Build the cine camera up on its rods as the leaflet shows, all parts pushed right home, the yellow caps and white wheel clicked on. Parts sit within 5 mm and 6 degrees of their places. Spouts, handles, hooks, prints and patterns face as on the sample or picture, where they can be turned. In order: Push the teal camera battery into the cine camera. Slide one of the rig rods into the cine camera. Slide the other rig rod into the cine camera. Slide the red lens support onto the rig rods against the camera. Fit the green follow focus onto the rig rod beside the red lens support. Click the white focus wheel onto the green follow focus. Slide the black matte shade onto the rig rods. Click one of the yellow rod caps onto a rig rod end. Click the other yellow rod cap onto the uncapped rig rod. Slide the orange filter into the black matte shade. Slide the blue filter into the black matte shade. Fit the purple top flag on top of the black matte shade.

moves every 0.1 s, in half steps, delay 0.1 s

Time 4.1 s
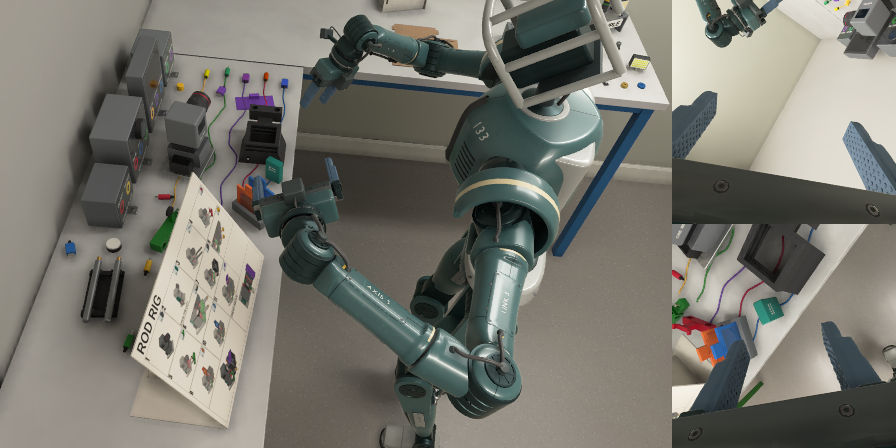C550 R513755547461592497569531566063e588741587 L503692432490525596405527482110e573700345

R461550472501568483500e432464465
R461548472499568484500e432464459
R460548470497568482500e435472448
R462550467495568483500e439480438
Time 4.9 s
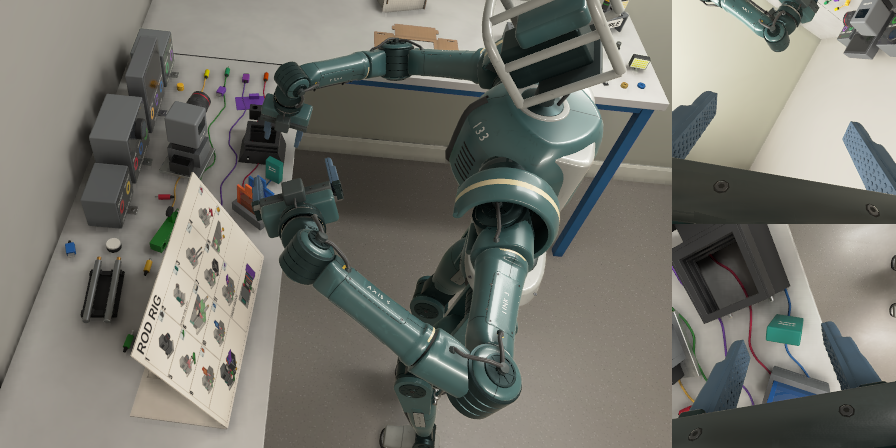C550 R496775535496598517597508476063e561731565 L503693432490525596405527482110e573700345

R478528479494536493500
R486518487495524495500
R492506494498512499500
hold
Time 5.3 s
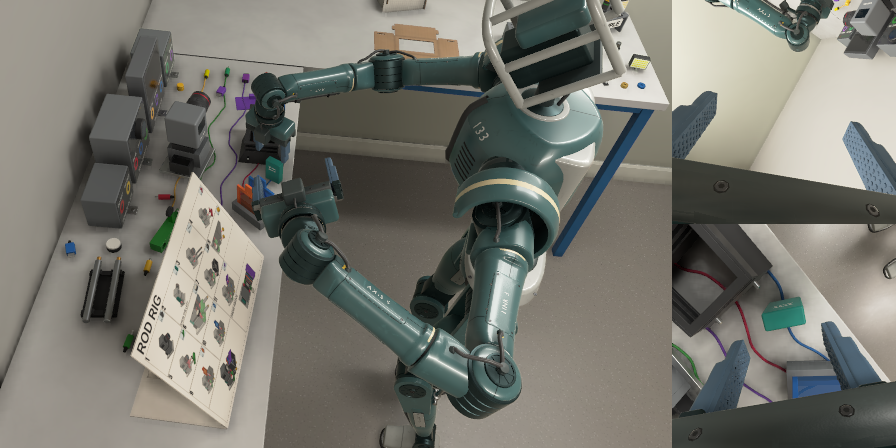C550 R492782530507599512586500449063e556731554 L503692432490525596405527482110e573700345

hold
hold
R502510501
R503520503500498500500
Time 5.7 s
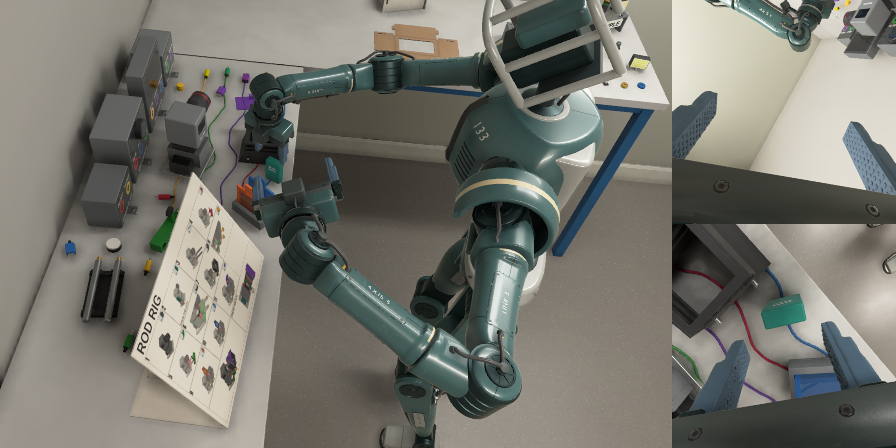C550 R491782530507599512585500448063e556731554 L503692432490525596405527483110e573700345

R506536507500496500500
R508546506501496498500
R506550507
R504542505
